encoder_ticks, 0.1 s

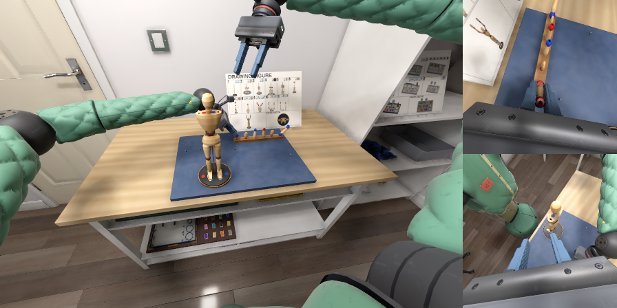R joints 132 56 -108 113 -30 86 -72, 578 -200 379, -35 46 -82, 80 60 0, 41. L joints 91 18 -93 93 -72 52 -29, 754 -229 73, -9 -61 -79, -99 14 0, 15. Torso joints 458. Camera 144 -28 486, 73 -22 -65, -29 -96 0
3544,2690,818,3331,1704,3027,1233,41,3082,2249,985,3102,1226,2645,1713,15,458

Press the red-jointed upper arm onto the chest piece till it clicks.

3545,2690,818,3332,1704,3026,1233,41,3111,2267,1000,3130,1243,2663,1732,0,458
